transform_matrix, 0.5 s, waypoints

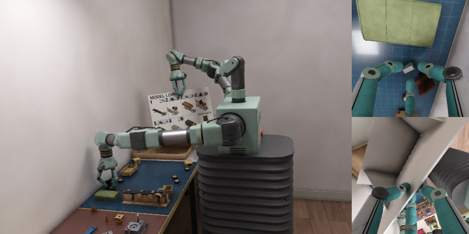R 444 -437 392, -17 20 -97, -63 73 26, 0, tips 0 -8 146, 5 5 146, -5 5 146. L 659 144 38, 0 0 -100, 81 59 0, 31, tips 0 24 146, 20 -12 147, -20 -11 146. Base. Camera -151 1428 704, 31 -92 -23, -95 -30 -8
right matrix: -0.758 -0.629 -0.171 0.444 -0.652 0.733 0.195 -0.437 0.002 0.259 -0.966 0.392; gripper: 0.000; thumb: 0.000 -0.008 0.146; index: 0.005 0.005 0.146; middle: -0.005 0.005 0.146
left matrix: -0.585 0.811 -0.004 0.659 0.811 0.585 -0.002 0.144 0.001 -0.004 -1.000 0.038; gripper: 0.031; thumb: 0.000 0.024 0.146; index: 0.020 -0.012 0.147; middle: -0.020 -0.011 0.146
base: 0.000 0.000 0.000

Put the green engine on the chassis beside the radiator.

right matrix: -0.758 -0.629 -0.171 0.444 -0.652 0.732 0.196 -0.437 0.002 0.260 -0.966 0.394; gripper: 0.027; thumb: 0.000 0.015 0.130; index: -0.022 -0.013 0.121; middle: 0.021 -0.013 0.121
left matrix: -0.585 0.811 -0.004 0.660 0.811 0.585 -0.002 0.145 0.001 -0.004 -1.000 0.019; gripper: 0.032; middle: -0.021 -0.012 0.146
